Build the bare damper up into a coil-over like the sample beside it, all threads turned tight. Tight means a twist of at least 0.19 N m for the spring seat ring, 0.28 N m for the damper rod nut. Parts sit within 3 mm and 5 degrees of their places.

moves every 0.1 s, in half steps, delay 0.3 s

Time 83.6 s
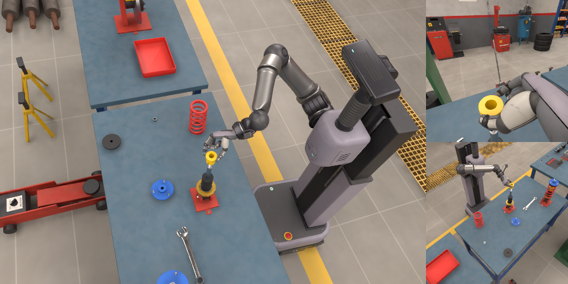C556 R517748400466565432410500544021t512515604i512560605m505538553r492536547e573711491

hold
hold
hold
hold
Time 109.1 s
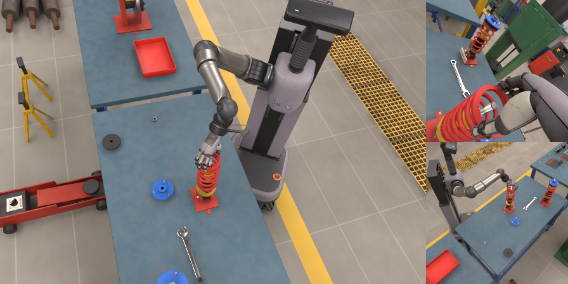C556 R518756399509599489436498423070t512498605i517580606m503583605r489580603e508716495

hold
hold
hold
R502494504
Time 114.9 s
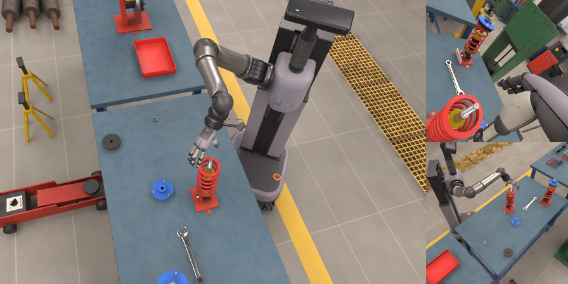C556 R513747401509599489435498424080t513484601i517591604m503595603r489595600e509715497

B498491514
hold
hold
hold
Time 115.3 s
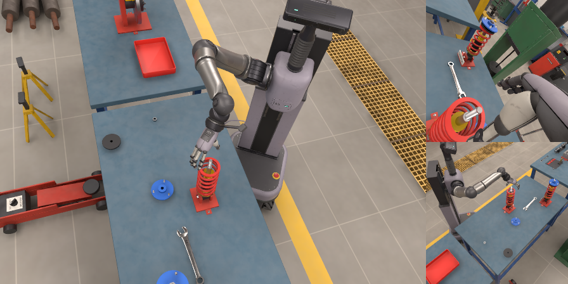C556 R514747399510599490438498422080t513484601i517591604m503595603r489595600e506715495

hold
hold
hold
hold
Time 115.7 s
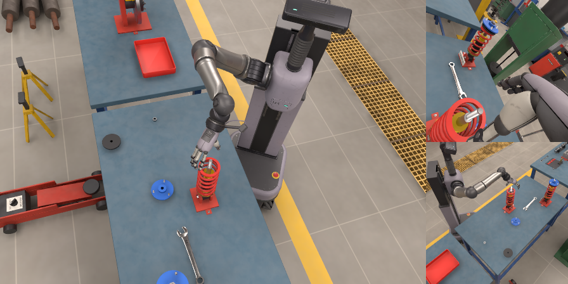C556 R515747398509599490438498422080t513484601i517591604m503595603r489595600e507715495

R497502504t500501500i500503498m500499500r500499500
R487508506500502500500t500499499i500505497m500501499r500501499
R471518514500504500500i500505497
R456528520500508500500i501504497
R437540527500510500500r500501500
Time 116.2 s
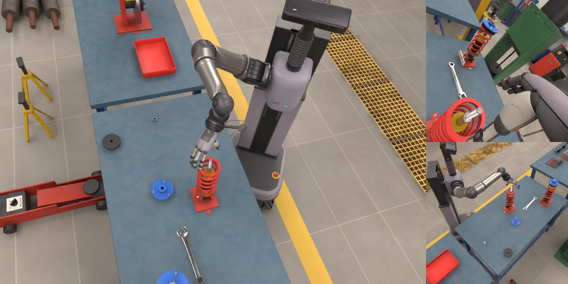C556 R514747399510599490438498422080t513484601i517591604m503594602r489594600e506715495

R421552535500512500500i501503498
R406562540499514498500i500503498
R397568544499516498500i500503498
R392570547500518500500i500503498
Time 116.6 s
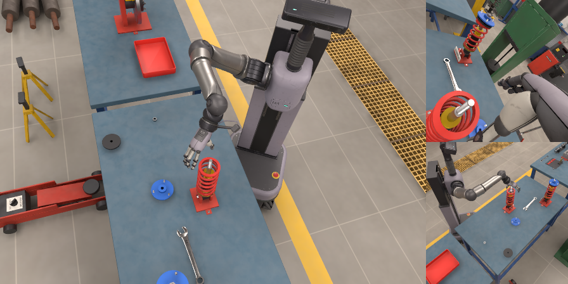C556 R506753402509599489435498424080t513483600i518592603m503596602r489596599e502720500

R390570548503520501500i500504498
R391570550503522501500
R391570550504524503500
R392570552504526504500
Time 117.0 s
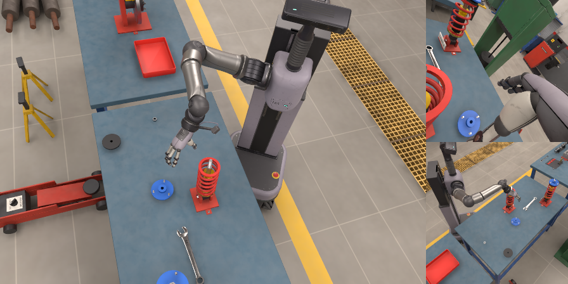C556 R489764409509599488428498431080t513483600i518591603m503596602r489596599e496729507

R391568554507528505500i500503498
R392568556510530506500i500503498
R393566558513530507500i500503498
R393566558513530507500i500503498
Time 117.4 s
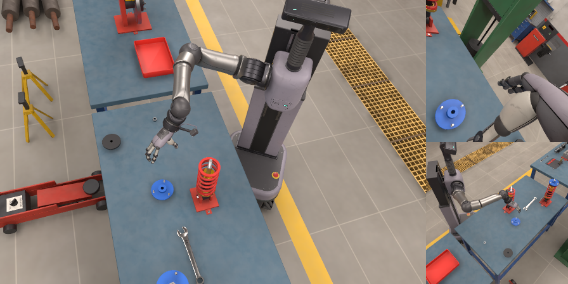C556 R470776418506599489419499441080t513483600i518592603m503596602r489596599e494737513

R393566558512532505500i500503498
R393566560509530504500i500503498
R395566563506530504500i500503498
R401568569503526501500i500504498
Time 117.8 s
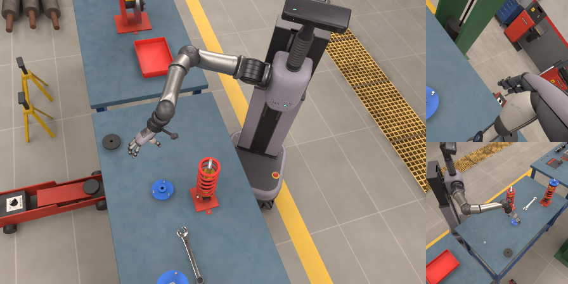C556 R454786426502600494411499454080t513483600i517592603m503596602r489596599e493740513

R403568575497526499500
R406566580493524499500
R408566584490522498500
R416562582488518499500
